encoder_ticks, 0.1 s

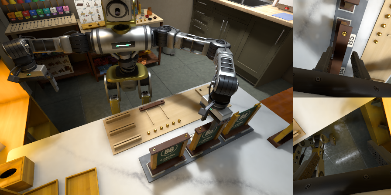R joints 109 103 -86 131 -78 110 -150, 250 -400 1032, 0 0 -100, 0 -100 0, 110. L joints 91 49 -85 78 -91 96 -46, 522 312 978, 0 0 -100, -97 -26 0, 42. Torso joints 400. Base. Camera 854 4 1512, -70 10 -71, 16 99 -1
3283,3219,1073,3534,1159,3295,337,110,3080,2603,1083,2933,1013,3137,1526,42,400,0,0,2048

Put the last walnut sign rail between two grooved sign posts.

3283,3218,1074,3534,1160,3296,338,110,3088,2633,1094,3027,1027,3156,1591,42,400,0,0,2048
